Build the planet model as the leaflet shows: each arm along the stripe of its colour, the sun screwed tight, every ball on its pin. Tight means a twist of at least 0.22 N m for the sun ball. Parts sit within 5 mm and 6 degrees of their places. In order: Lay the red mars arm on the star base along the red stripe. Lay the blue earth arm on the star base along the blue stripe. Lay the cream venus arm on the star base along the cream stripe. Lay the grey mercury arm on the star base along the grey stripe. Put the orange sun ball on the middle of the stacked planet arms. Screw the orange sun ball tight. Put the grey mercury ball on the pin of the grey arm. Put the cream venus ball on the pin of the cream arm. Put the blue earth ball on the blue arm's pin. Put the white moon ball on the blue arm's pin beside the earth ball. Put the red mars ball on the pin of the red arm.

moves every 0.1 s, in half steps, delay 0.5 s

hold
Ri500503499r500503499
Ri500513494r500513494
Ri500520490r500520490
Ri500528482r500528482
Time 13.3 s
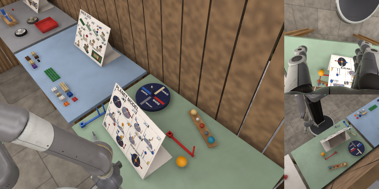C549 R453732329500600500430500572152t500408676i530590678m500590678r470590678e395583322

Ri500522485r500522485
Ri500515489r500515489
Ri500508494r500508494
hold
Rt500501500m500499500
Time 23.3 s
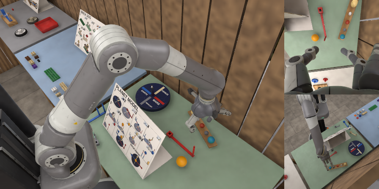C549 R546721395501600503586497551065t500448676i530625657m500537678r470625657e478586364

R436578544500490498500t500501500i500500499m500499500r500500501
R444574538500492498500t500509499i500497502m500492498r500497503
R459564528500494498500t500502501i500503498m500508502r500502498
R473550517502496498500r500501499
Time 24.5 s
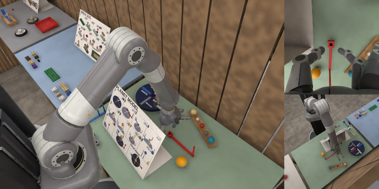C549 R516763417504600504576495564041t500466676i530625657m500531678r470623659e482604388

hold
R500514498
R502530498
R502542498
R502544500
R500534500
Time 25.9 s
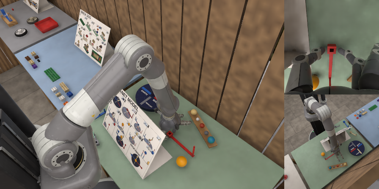C549 R516774416504600504577495564041t500466676i530625657m500531678r470622659e486613391

Rt500515496i500496504m500480493r500499501
Rt500522492i500492507m500469486r500495504
Rt500524491i500491508m500468486r500493506
Ri500492507r500491506
Ri500491506r500492506
Rt500521492i500493505r500492505
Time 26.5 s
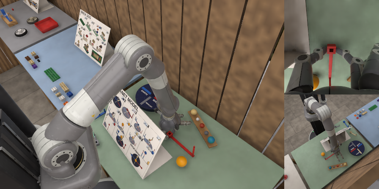C549 R516774416504600504576495564024t500474676i530624658m500521677r470621661e486613391

Rr500492505
Rr500495503
R500498500i500502499m500469486r500495503
R500486500r500495503
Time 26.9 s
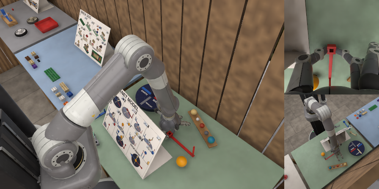C549 R516774416504600504577495564021t500476675i530613667m500521677r470612667e486613391

R498472506
R491456532498500500500
R480448559
R473448585498498498500
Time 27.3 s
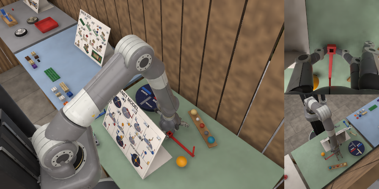C549 R516774416504600504576495564021t500476675i530606671m500521677r470605672e486613391

R470450599
R468452603
R468452605498500500500
R466454605
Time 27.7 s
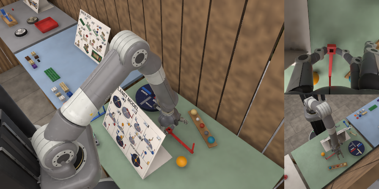C549 R514765423504600503576495564021t500476675i530608670m500521677r470601674e480607393

R466454605498498498500
R468454603
R468454603
R470456601
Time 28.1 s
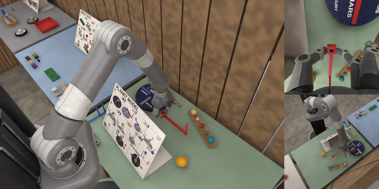C549 R507754445505600502576495565021t500476675i530608670m500521677r470601674e467603402

R470462597
R475478579498498498500
R482496557
R493510530
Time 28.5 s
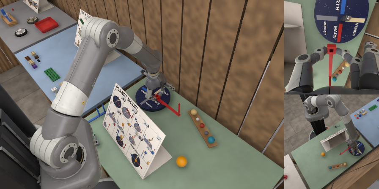C549 R500744468506600501576495565021t500476675i530608670m500521677r470601674e457604410

R500514508
R500510498
R500502498502500500500
hold
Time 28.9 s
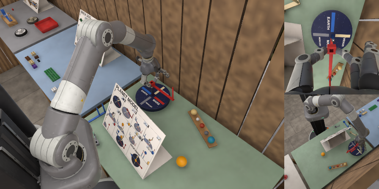C549 R494739486506600500575495566021t500476675i530608670m500521677r470601674e452610417

hold
hold
R500500500
hold
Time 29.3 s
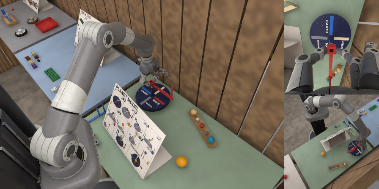C549 R494741487506600500575495566021t500476675i530608670m500521677r470601674e452612418

hold
R502506500496502500500
R502514500494502500500
R500518500
R500520500
R500520498
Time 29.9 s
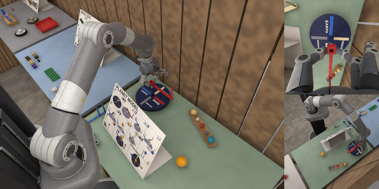C549 R494741487506600501575495566021t500476675i530608670m500521677r470601674e452612418

R500520498
R500522500
R500526500
R500536500
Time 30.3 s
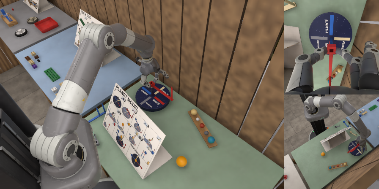C549 R494745487506600498576497565021t500476675i530608670m500521677r470601674e453616420

R500544500
R500548500
R500548500
R500544500
